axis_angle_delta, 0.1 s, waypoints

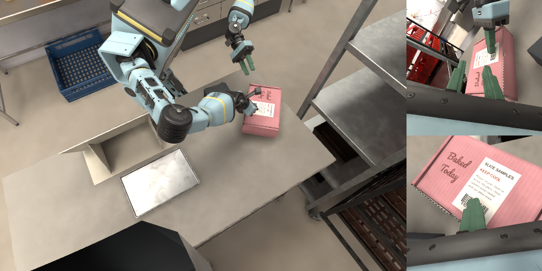R 527 -81 88, 38 55 -74, 82 -57 0, 0. L 454 36 183, 64 -71 -29, -50 -10 -86, 31. Base. Camera 570 -764 1010, -20 43 -88, 93 38 -2

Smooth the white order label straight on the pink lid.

right position: -0.1 -0.3 1.6; rotation: -0.28 0.37 0.89 0.5; gripper: 0.0
left position: 0.1 0.0 0.0; rotation: 0.46 -0.13 -0.88 0.3
base: 0.0 0.0 0.0
